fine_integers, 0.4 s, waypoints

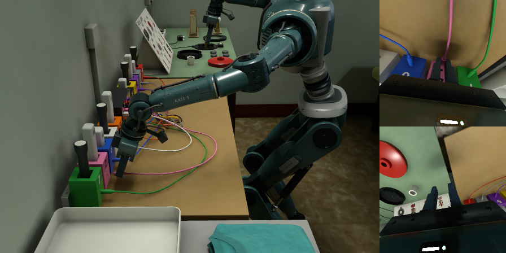R 433 -330 180, 22 3 -98, -15 99 0, 26. L 469 655 40, 33 8 -94, -25 97 -1, 11. Base. Camera 24 1534 638, 24 -87 -43, -97 -25 -2
43253,-33013,18029,-2190,29121,209,2622,46891,65505,3956,-3515,27704,491,1056,0,0,0

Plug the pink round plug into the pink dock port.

43265,-33011,18024,-2190,29123,207,2622,48005,66150,3789,-3513,27703,500,0,1,-2,0
